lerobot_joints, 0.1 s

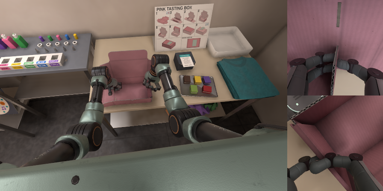R joints 28 -11 65 4 -92 -52, 561 -91 48, 0 23 -97, 54 82 20, 6, tips 0 -31 128, 12 -23 95, -12 6 148. L joints 26 -10 61 -3 -75 -87, 603 120 14, 22 -12 -97, 4 99 -11, 0, tips 0 10 129, 12 -5 131, -12 -5 132. Torso joints 803. Base. Camera 119 -8 747, 49 -6 -87, -13 -99 0
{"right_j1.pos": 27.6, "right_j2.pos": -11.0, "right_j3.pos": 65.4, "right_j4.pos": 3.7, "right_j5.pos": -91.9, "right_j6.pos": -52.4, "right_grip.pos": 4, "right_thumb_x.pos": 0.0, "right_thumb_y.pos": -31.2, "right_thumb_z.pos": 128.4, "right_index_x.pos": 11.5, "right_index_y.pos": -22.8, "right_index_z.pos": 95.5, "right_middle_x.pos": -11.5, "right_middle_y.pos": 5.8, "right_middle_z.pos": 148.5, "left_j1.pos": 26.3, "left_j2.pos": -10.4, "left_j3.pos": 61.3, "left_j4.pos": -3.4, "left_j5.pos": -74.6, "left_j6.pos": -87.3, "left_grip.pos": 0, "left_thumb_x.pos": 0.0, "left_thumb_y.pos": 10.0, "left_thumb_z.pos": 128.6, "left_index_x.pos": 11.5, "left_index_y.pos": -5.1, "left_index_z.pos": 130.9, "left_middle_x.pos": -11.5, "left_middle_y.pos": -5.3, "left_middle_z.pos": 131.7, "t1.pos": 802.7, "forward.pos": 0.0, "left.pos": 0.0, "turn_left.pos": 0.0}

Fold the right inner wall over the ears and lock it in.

{"right_j1.pos": 27.7, "right_j2.pos": -10.9, "right_j3.pos": 64.6, "right_j4.pos": 3.6, "right_j5.pos": -91.4, "right_j6.pos": -44.7, "right_grip.pos": 0, "right_thumb_x.pos": 0.0, "right_thumb_y.pos": -25.6, "right_thumb_z.pos": 126.6, "right_index_x.pos": 11.5, "right_index_y.pos": -28.8, "right_index_z.pos": 95.5, "right_middle_x.pos": -10.5, "right_middle_y.pos": 3.6, "right_middle_z.pos": 147.3, "left_j1.pos": 26.4, "left_j2.pos": -10.3, "left_j3.pos": 61.0, "left_j4.pos": -3.2, "left_j5.pos": -74.3, "left_j6.pos": -87.3, "left_grip.pos": 0, "left_thumb_x.pos": 0.0, "left_thumb_y.pos": 0.2, "left_thumb_z.pos": 122.0, "left_index_x.pos": 11.5, "left_index_y.pos": 1.2, "left_index_z.pos": 127.9, "left_middle_x.pos": -11.5, "left_middle_y.pos": 3.7, "left_middle_z.pos": 125.9, "t1.pos": 802.3, "forward.pos": -0.1, "left.pos": 0.1, "turn_left.pos": 0.0}
